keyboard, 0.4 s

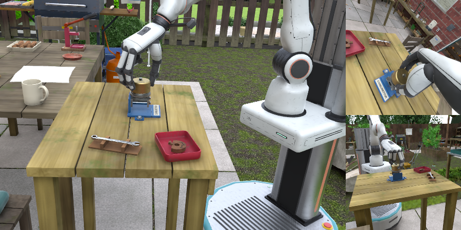R -85 370 1096, -2 100 -1, -81 -2 -58, 57, tips 22 26 176, 34 104 178, 9 105 178, -15 60 79, -31 59 72. Base. Camera 477, 2 40 91, 100 -6 0

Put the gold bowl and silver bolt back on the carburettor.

> f3 x15 thumb 2 0 0 ring 0 1 0
